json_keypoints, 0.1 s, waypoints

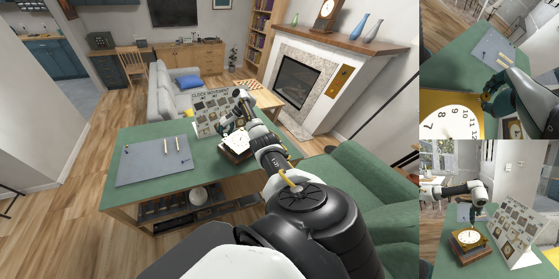R 486 -470 128, -2 3 -100, 37 93 2, 17, tips 15 29 124, 24 63 126, 6 60 124, -10 43 56, -22 42 51. Base. Head -35 46. Camera 58 -53 698, 57 -40 -72, -58 -81 0
{"arm": {"points": [488.3, -473.7, 248.1, 479.0, -487.3, 127.7, 492.8, -452.8, 128.5], "thumb": [14.6, 29.2, 124.2], "index": [24.0, 62.7, 125.8], "middle": [6.4, 60.2, 124.4], "ring": [-10.1, 43.3, 55.7], "little": [-21.8, 41.5, 51.0]}, "base": [0.0, 0.0, 0.000], "head": [-0.619, 0.800]}

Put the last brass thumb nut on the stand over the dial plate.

{"arm": {"points": [491.1, -472.7, 234.4, 483.7, -479.1, 114.3, 492.2, -458.7, 114.7], "thumb": [17.7, 38.2, 122.2], "index": [22.8, 54.7, 122.5], "middle": [6.4, 57.9, 123.4], "ring": [-10.4, 42.8, 55.8], "little": [-21.1, 40.9, 51.7]}, "base": [0.0, 0.1, -0.001]}
